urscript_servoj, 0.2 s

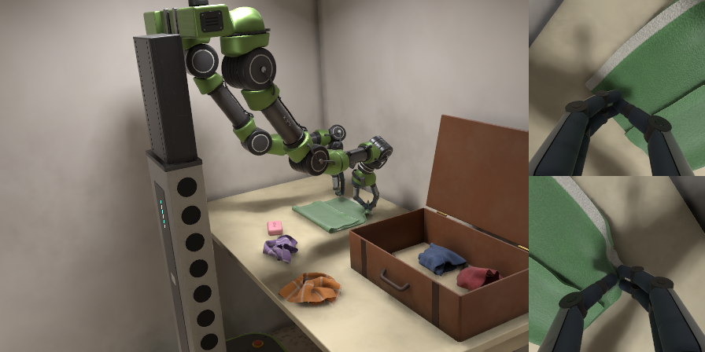R joints -13 27 61 31 -105 54, 589 -56 48, 13 1 -99, 76 -64 10, 0, tips 0 -8 146, 12 9 147, -12 9 147. L joints -4 23 66 -150 109 -129, 586 136 47, 13 0 -99, -72 -69 -10, 0, tips 0 3 145, 12 -2 146, -12 -1 146. Torso joints 682. Base. Camera -509 -1608 815, 38 87 -31, 90 -43 -9
servoj([-0.2185, 0.4695, 1.0683, 0.5342, -1.8338, 0.9487]) # right
rq_move(255) # right
set_thumb([0.000, -0.008, 0.146]) # right
set_index([0.012, 0.009, 0.147]) # right
set_middle([-0.012, 0.009, 0.147]) # right
servoj([-0.0700, 0.4101, 1.1598, -2.6263, 1.9034, -2.2531]) # left
rq_move(255) # left
set_thumb([0.000, 0.003, 0.145]) # left
set_index([0.012, -0.002, 0.146]) # left
set_middle([-0.012, -0.001, 0.146]) # left
set_torso([0.682])
set_base([0.000, 0.000, 0.0000])

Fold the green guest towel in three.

servoj([-0.2186, 0.4636, 1.0834, 0.5342, -1.8378, 0.9512]) # right
set_thumb([0.000, 0.009, 0.137]) # right
set_index([0.012, -0.005, 0.141]) # right
set_middle([-0.012, -0.005, 0.141]) # right
servoj([-0.0690, 0.4044, 1.1724, -2.6250, 1.9064, -2.2525]) # left
set_thumb([0.000, -0.011, 0.137]) # left
set_index([0.012, 0.008, 0.141]) # left
set_middle([-0.012, 0.010, 0.141]) # left
set_base([0.000, 0.000, -0.0002])
